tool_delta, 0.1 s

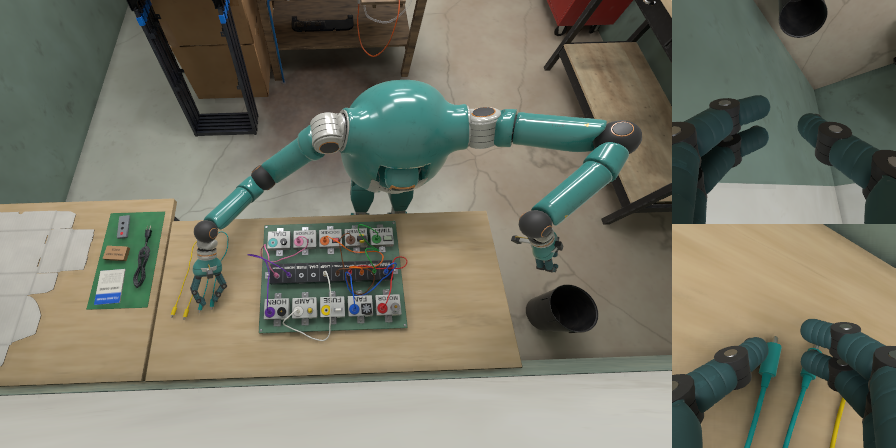R -434 1085 172, -6 58 -81, -86 -43 -25, 21, tips 0 -19 145, 12 19 147, -12 19 147. L 647 933 265, 62 77 -17, 43 -15 89, 18, tips 0 18 145, 12 -17 146, -12 -18 147. Base. Camera 1951, -1 93 38, 100 1 0

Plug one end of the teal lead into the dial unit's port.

R489494506501500499501t500501500i500501500m500500500 L500500500500500500501t500500500i500500500m500500500 B500500500
